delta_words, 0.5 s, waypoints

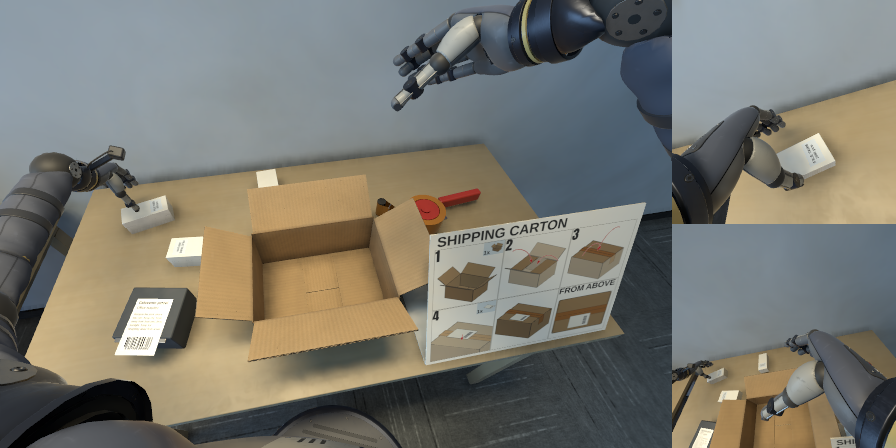R 84 196 379, -75 66 7, 17 9 98, 96, tips 15 -12 123, 21 106 124, 4 106 125, -13 107 122, -28 104 102. L -531 591 548, 17 98 8, 44 0 -90, 82, tips 15 1 124, 21 -95 125, 4 -96 125, -12 -96 121, -27 -95 107. Base. Head 12 53. Camera 692, 0 80 61, 100 0 0

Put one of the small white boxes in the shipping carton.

R right 0 L right 9 down 64 away 2 tipaway 0 close 12t500494500i500505500m500505500r500505500l500505502 B500500500
